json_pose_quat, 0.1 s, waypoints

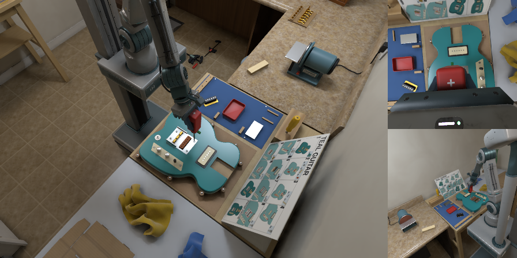R 484 -164 206, 36 0 -93, -1 -100 0, 42. Base. Camera 748 -555 988, -28 41 -87, 82 58 1
{"arm": {"position": [0.484, -0.164, 0.206], "rotation": [0.000, -0.983, 0.007, -0.185], "gripper": 0.042}, "base": [0.000, 0.000, 0.000]}

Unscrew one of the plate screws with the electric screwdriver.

{"arm": {"position": [0.486, -0.163, 0.197], "rotation": [-0.004, -0.984, 0.002, -0.180], "gripper": 0.032}, "base": [0.001, 0.000, -0.001]}
